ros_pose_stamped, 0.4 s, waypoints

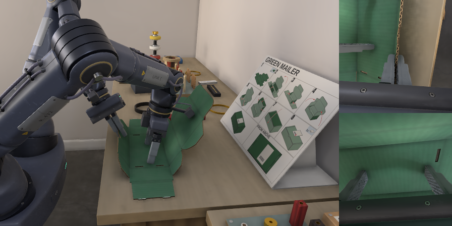R 446 -30 16, -21 0 -98, -1 -100 0, 99. L 364 43 36, 49 -26 -83, -86 0 -51, 3. Base. Camera 372 -760 445, 16 91 -39, 99 -16 4
right_pose: {position: {x: 0.4461, y: -0.0296, z: 0.0164}, orientation: {x: -0.994, y: 0.007, z: 0.106, w: 0.000}}
right_gripper: {position: 0.0993}
left_pose: {position: {x: 0.3638, y: 0.0426, z: 0.0361}, orientation: {x: -0.651, y: 0.702, z: -0.273, w: 0.093}}
left_gripper: {position: 0.0030}
base: {forward: 0.0000, left: 0.0000, turn_left: 0.000}

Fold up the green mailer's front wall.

right_pose: {position: {x: 0.4436, y: -0.0322, z: 0.0202}, orientation: {x: -0.994, y: 0.003, z: 0.107, w: -0.005}}
right_gripper: {position: 0.1000}
left_pose: {position: {x: 0.3659, y: 0.0433, z: 0.0345}, orientation: {x: -0.668, y: 0.706, z: -0.230, w: 0.049}}
left_gripper: {position: 0.0000}
base: {forward: -0.0001, left: 0.0001, turn_left: 0.000}
